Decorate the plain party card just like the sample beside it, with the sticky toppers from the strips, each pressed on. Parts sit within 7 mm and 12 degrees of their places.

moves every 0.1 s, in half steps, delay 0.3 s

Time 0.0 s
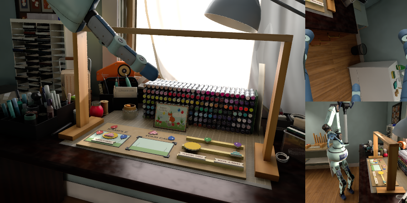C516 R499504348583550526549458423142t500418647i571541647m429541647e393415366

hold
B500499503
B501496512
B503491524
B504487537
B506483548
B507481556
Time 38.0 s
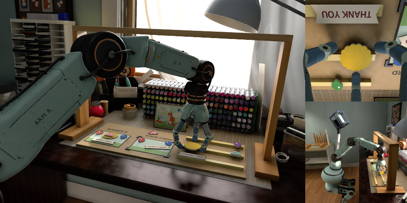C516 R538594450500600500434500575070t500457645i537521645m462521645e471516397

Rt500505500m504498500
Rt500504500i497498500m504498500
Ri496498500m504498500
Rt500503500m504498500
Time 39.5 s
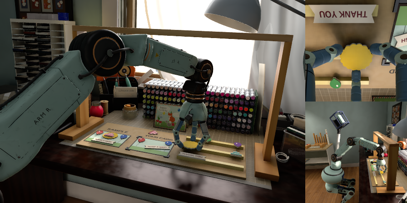C516 R536592450500600500434500575054t500466646i530517647m469518647e470515397

R406504523
R419508519
R442510512
R465508507
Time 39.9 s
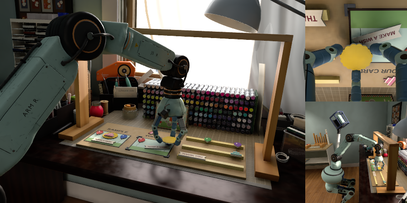C516 R517591455501600500434500575054t500466646i530517647m469518647e459506396

R485504504
hold
hold
R500504500
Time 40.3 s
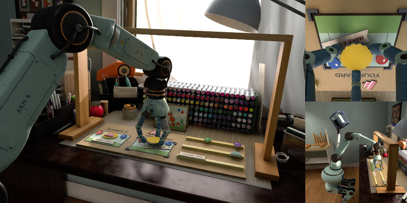C516 R506593457501600500434500575054t500466646i530517647m469518647e452502395

R499510502
R499510502
R500508500
Rt500500501i499500499m503498499
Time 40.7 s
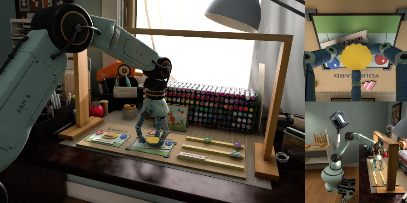C516 R505593458500600500434500575054t500466646i530517647m469518647e452502395

Ri498499499
Rm503497499
Ri496498499m504496499
Ri495498499m505495499
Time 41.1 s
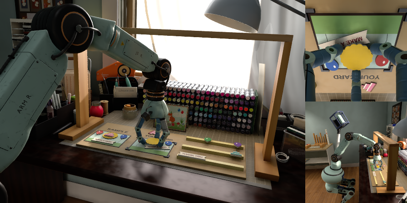C516 R505594458501600500434500575055t500466647i531518647m469518647e452502395

R500500500i494497499
R501496498
R504490498i500499500m503500499
R512486497t500501500m504501499
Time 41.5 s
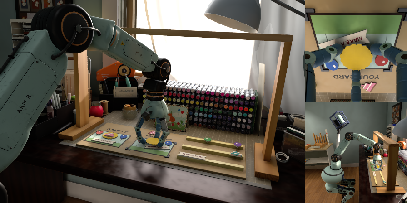C516 R505594458501600500434501575054t500466647i530518647m468518647e452502395

R538486493m505501499
R565488486i498500499m505500498
R588492478i496500499m505498498
R601498475t500500501i494500499m505496499
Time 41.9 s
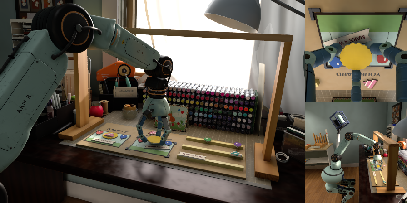C516 R508592457500600500434500575055t500464648i531517647m469518647e453502395

R595502476
R581504481
R558506486i502499500m497500500
R536506492m496501501
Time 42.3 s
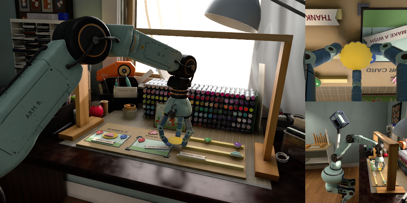C516 R527591453500600500434500575053t500464648i529518646m472517646e462508396

R517502497
hold
hold
R500492500t500497498i505503499m495503498
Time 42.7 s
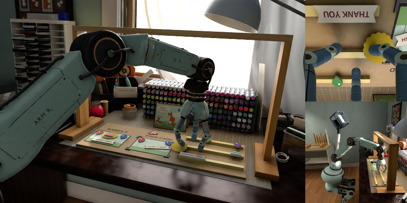C516 R538592450500600500434500575052t500464649i529516646m472516646e471515397

R500484500t500500492i499500487m501499486
R496482499t500504486m502499486
R486488499500502500500t500505486i495497489m505498489
R464492501500506500500t500507491i493496496m507496496
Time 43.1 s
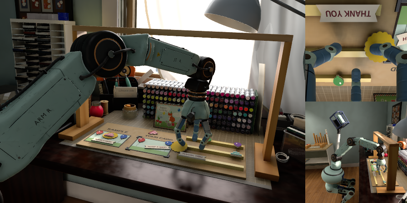C516 R539590450500600500434500575056t500463648i531517645m469518646e471515397

R440494503500510500500i493496499m504498499
R419498502500514500500t500504499i495497500m504497500
R410506501500516500500t500505500m503498500
R407514501499514502500t500496502i498499499m502499499
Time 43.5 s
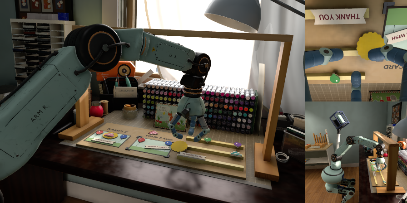C516 R533588450500600500436500577041t500470633i524514633m476514633e468512396

R410518501499514502500t500501498i494497497m507496497
R420522501500514500500t500502499i498499499m501499500
R434522501500510500500t500506498i497498499m503498499
R456518502500506503500t500507498i496497498m504498498
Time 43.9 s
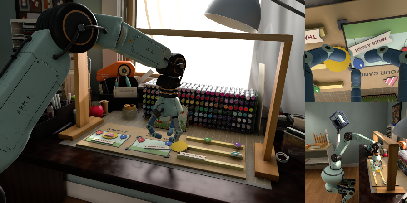C516 R513590450500600500445500584034t500472633i520512632m479512632e456502392

R474512501500504503500t500502501i503501501m498501501
R490506500m497502502
hold
hold
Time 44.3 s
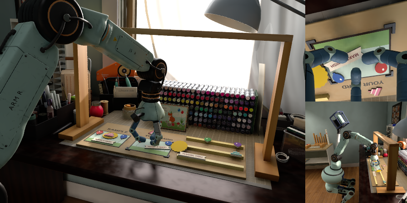C516 R501594450500600500451500587023t500478631i516509630m484509630e448498390

R500510500
R500520500500502500500
R500522500
R500518500
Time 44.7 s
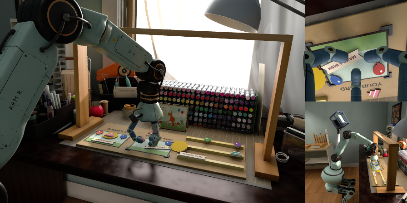C516 R500595450500600500452500588030t500477633i520511632m480511633e448497390

hold
R500502500
hold
hold
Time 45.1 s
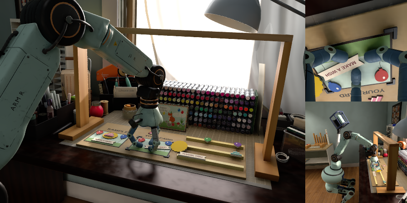C516 R500599450500600500453500588030t500477633i520511632m480511632e449498391

R500498500t500511500i490495500m510495500
Rt500503499i498499499m502499499
R500498500t500504498i495498498m505497497
R500500500t500505495i496498496m507494493
Rt500505497m507495495
Rt500506497m508494495
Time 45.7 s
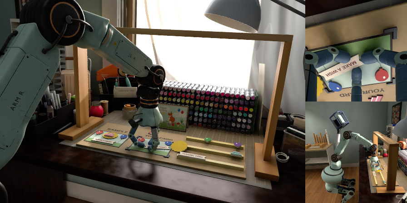C516 R500598450500600500453500588023t500481633i516509632m482511634e449498391

hold
Rt500504498i498499499m506494496
Ri499500500m505495497
hold
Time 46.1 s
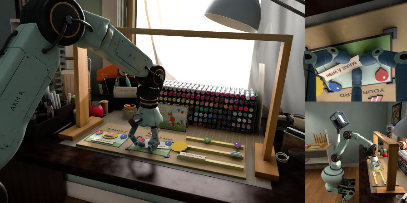C516 R500598450500600500453500588021t500481633i514508630m483512633e449498391

hold
R500500500500512500500m505494496
R498498499500524500500
R497496498500528500500
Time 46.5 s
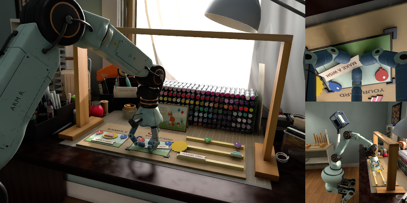C516 R500598450500600500453500588021t500481633i514508630m483512633e449498391

R496496499500526500500
R491494498500522500500i498500499
R488492496500518500500
R482488494500514500500
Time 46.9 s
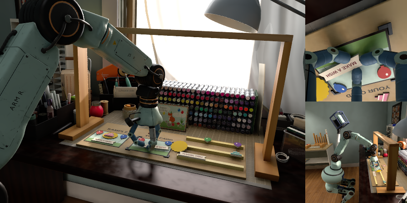C516 R500598450500600500468500595021t500481633i514508630m483512633e448498391

R478488493500510500500i498499499m506493496
R478492493
R482496494
R491498496t500505497
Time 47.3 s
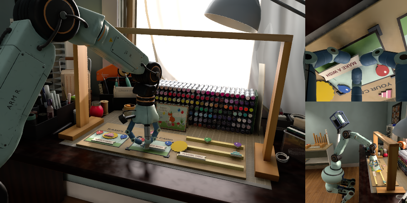C516 R497596449500600500480500598021t500481633i513508630m483511633e446496389

hold
R500500500
hold
hold
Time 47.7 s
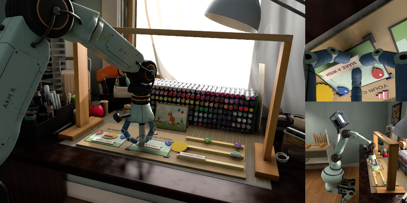C516 R493595448500600500481500598021t500481633i513508630m482511633e444494387

R498508499
R498514499
R498516499500498500500
R498512499
R500506500
hold
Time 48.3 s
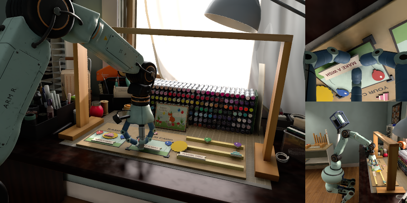C516 R493596448500600500481500598021t500481633i513508630m482511633e444495387

hold
R500500500
Rt500504498m504494496
R500502500t500501500i499500500m502498499
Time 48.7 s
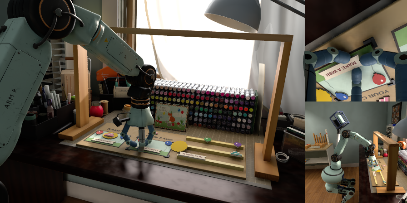C516 R493598448500600500480500598021t500481633i513508630m482511633e444495388

Rt500499500i501501500m499501500
Rt500497500i503502500m497502500
Rt500494500i505503500m495503500
R500498500t500487502i515508506m487507505
R500496500t500487504i514508506m489506504
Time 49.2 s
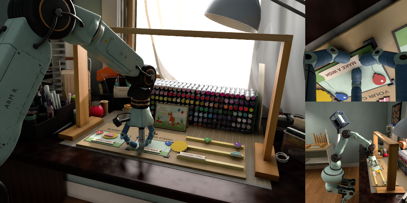C516 R493598448500600500480500598022t500480633i513509630m482511633e444495388

R502492501i512506505m492504503
R504486501m495502501
R519470501500496500500i503501501
R536458502500492500500m499500500
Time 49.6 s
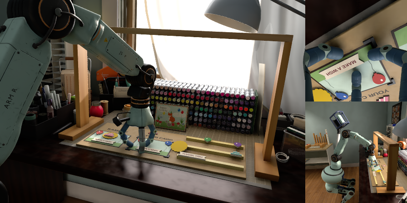C516 R493598448500600500480500598049t500467636i526516635m472517636e444495388

R558460503500490500500
R575468506500486500500
R587482507500484500500
R590494507498484499500
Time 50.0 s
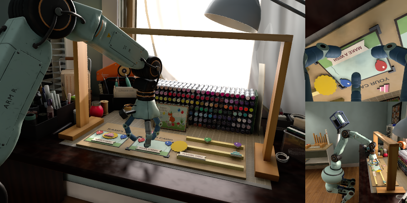C516 R499591448500600500476500597055t500465637i530518637m469518637e445495387

R581500505498486499500
R569500504500488500500
R548500503500490500500
R529502501
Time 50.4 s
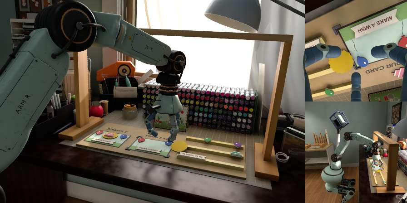C516 R518587450500600500465500594055t500465637i530518637m469518637e455501392

R512500501501498498500
hold
R500500500
hold
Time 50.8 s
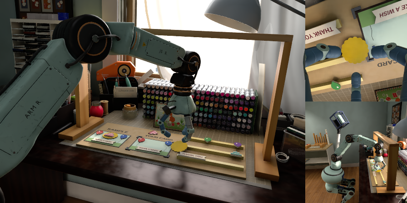C516 R526587450499600499460500592055t500465637i530518637m469518637e463507395

R500502500501500498500
R498508499510500490500
R495516496521500481500
R493522492531500475500
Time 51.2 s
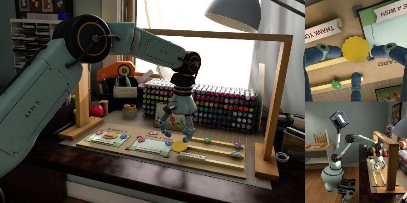C516 R527587450500600500459500591055t500465637i530518637m469518637e463507394

R494526491532500474500
R496524495521500481500
R500520500510500490500
R503516502
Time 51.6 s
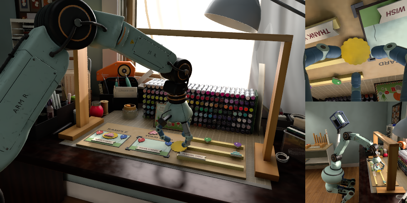C516 R527591450514597517459490591055t500465637i530518637m469518637e456500389

R502512504
hold
hold
hold
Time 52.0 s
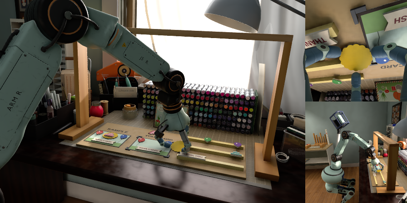C516 R527595450521595524458486590055t500465637i530518637m469518637e452497386

Rt500505496i496498496m505497496
R502506501
Ri496498497
R500502500t500501500i500499500m499500500
Rt500500502i497498499m503498499
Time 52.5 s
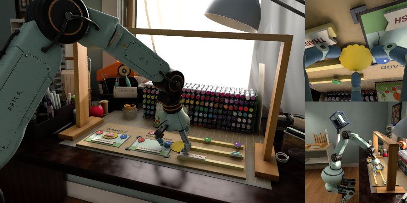C516 R527595450521595524458487590053t500466636i530517636m470517636e452497387

Rt500501502i494496498m507496498
Rt500501501
hold
hold
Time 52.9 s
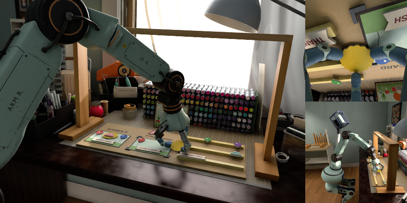C516 R527595450522595524458487590049t500469634i529516634m471517634e452497387

Ri493498497
hold
hold
R503504500
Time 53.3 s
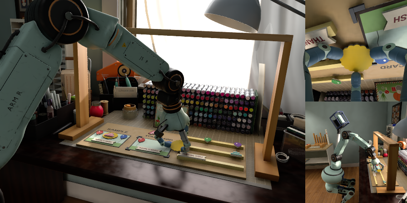C516 R527595450522595523458487590049t500469635i529516634m471516635e452497387

R502500501
R499492502
R494484501500498503500
R484482505492496507500t500502499i494498499m508498497
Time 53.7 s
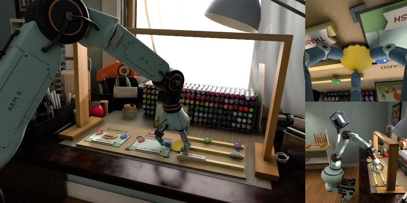C516 R527595450522595523458487590049t500469635i528516634m471516635e452497387

R472484511486494512500
R460490517482492514500t500503498
R451496519478492516500m506498497
R450502520479492515500i494497497
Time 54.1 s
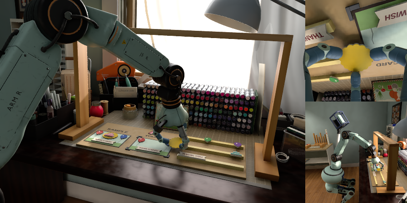C516 R524592451518596521457489589049t500467636i528516634m471516635e452497387

R450506520482492514500t500503499
R454510518486494512500
R462512514491496508500m506498498
R470512510495498506500
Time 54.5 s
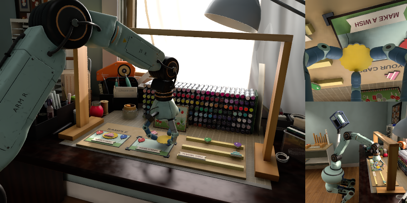C516 R513592455506600507452497588049t500468635i528516635m472516634e452500391

R482508507498498503500
R493504502
hold
hold
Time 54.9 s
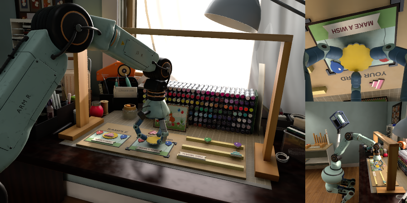C516 R506594457500600500450500586049t500468635i528516634m472516634e452502395

R499506502
R499512504
R500514503
R500512500
hold
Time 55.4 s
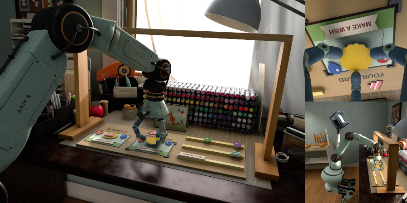C516 R505594458500600500449500586049t500468635i528516634m472516634e452502395

hold
hold
Rt500502499i497499499m503499499
R500498500t500500501i499500500m501500500
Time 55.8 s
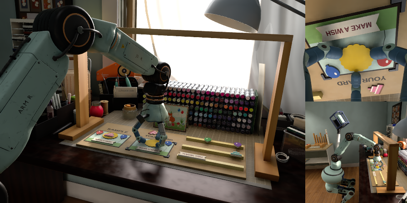C516 R505597458500600500449500586049t500468635i528516634m472516634e453503396

R500496500t500497503i502501503m498501503
R500496500t500497504i503502504m497502504
R500492500t500498502
R500490500t500499500
R500486500
R502484501i501500500m499500500
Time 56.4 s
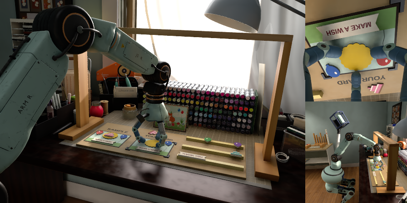C516 R505596458500600500449500586054t500465638i530517637m470517637e453503396

R500488500
R500496500t500499500
hold
hold
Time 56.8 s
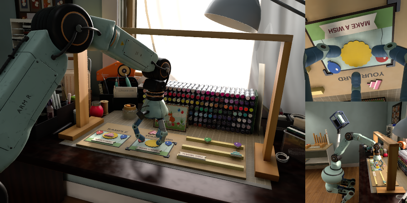C516 R505594458500600500449500586056t500464638i531518638m468518638e452502395

R507500500500492500500t500509495i490494494m511494494
R516500502500478500500t500512494
R529500504500462500500t500507497i500501500m500501500
R539502504500448500500t500498500i498499497m501500497
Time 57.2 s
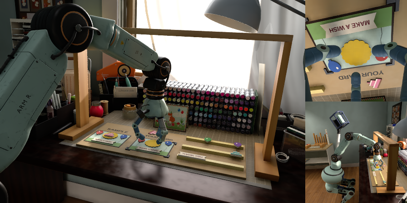C516 R505593458500600500449500586057t500464638i532518638m468518638e452502395

R542508504500440500500t500494500i497498499m503499499
R539510504500442500500t500503499i499499498m501499498
R532508504500456500500t500499500i498499499m501499499
R522508501500472500500t500500499i496498498m504497498
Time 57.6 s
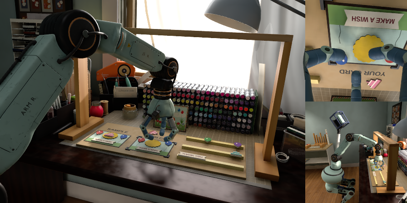C516 R512593459500600500424500565043t500471634i525515634m475515634e456505397

R512504501501486498500t500502499i499500500m501500500
Rt500506498i498499499m503499499
Rt500507498i496498498m504498498
Rt500507498i494496497m506496497
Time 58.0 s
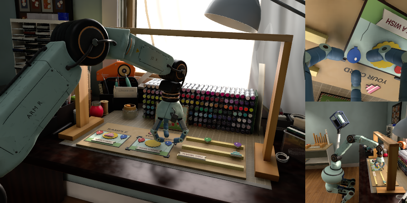C516 R518595459499600500408499540038t500470633i522513632m478512632e460509399

R500502500i494496497
R501508498t500498501i503501502m497501502
R501514498t500496502
R501514498
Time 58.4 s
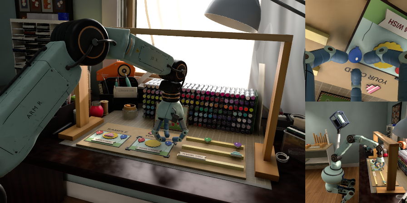C516 R518595460500600501408500540026t500478631i518510630m483510630e460509399

R500512500
hold
R500502500
hold
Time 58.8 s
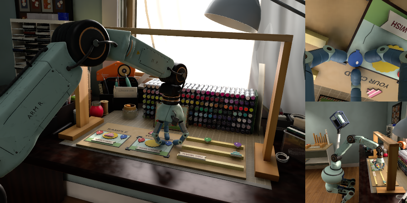C516 R519598459500600500408500540032t500475632i521512632m479512632e461510399

hold
Rt500512500i490495500m510495500
Rt500503499i498499499m502499499
Rt500504498i495498497m505498497
Rt500503497i495497496m505497496
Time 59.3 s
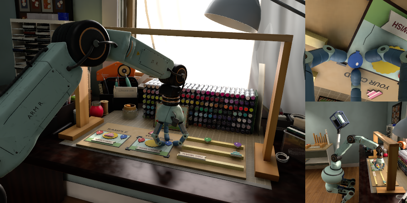C516 R518598459500600501408500540033t500476633i521512632m479512632e461510399

Rt500505498i494497497
Rm506496497
Ri494496497
hold
Rt500504498i495497497m505497497
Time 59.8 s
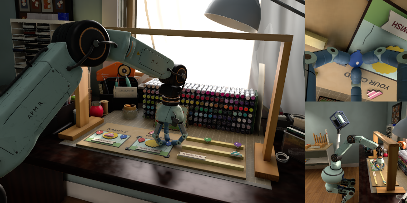C516 R519598459500600501408500540023t500481632i517510631m483510631e461510399

R500500500500502500500t500503499i496498498m504498498
R500498500500508500500
R500496497500512500500
R499492492500512500500t500503498m504497498
R498492486500508500500
R498496486
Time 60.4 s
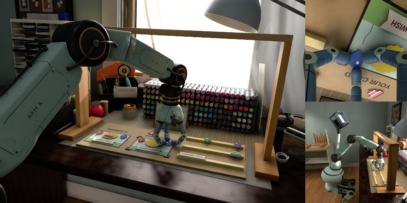C516 R518598459500600500410500543022t500481632i517510632m484510632e461510399

R498498489
hold
hold
hold
